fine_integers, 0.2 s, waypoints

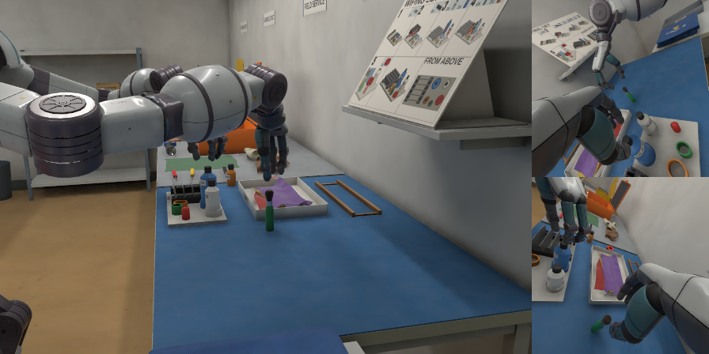R 873 -28 164, 0 1 -100, 39 92 1, 49, tips 21 23 153, 30 93 155, 6 93 154. L 696 158 174, 12 -3 -99, -78 62 -11, 43, tips 21 -26 153, 30 -90 155, 6 -90 155. Base. Camera 765 -1241 455, 7 97 -25, 100 -8 -2
87276,-2825,16351,-6195,-30799,-101,4946,2099,2304,15323,3007,9272,15466,612,9308,15427,69553,15840,17358,-13259,27456,-1208,4350,2110,-2608,15348,3012,-8999,15467,552,-8995,15455,0,0,0

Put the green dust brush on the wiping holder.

87232,-2854,16304,-6195,-30800,-102,4936,2114,2332,15326,3005,9245,15463,614,9287,15424,69658,16217,17455,-13259,27456,-1211,4381,2127,-2660,15338,3008,-8949,15452,556,-9014,15460,-5,-1,2
